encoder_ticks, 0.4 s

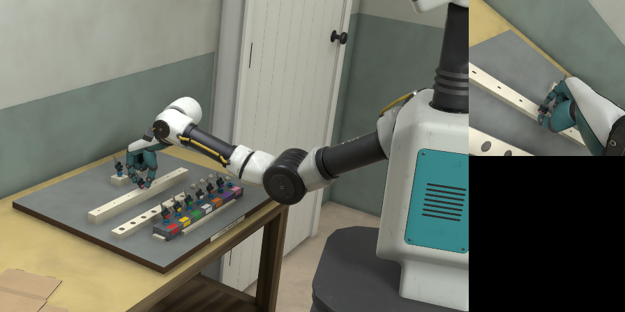R joints 49 15 57 5 -68 8, 666 -394 70, 0 0 -100, 96 -28 0, 13, tips 15 27 124, 15 66 125, 6 44 74, -10 40 66, -21 39 60. Torso joints 342. Base. Camera 79 1024 773, 23 -90 -38, -96 -28 9
2606,2218,2698,2108,1273,2138,13,15,27,124,15,66,125,6,44,74,-10,40,66,-21,39,60,342,0,0,2048

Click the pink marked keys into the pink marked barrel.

2605,2217,2699,2107,1274,2139,2,15,35,124,16,57,126,6,44,74,-10,40,66,-21,39,60,342,0,0,2048
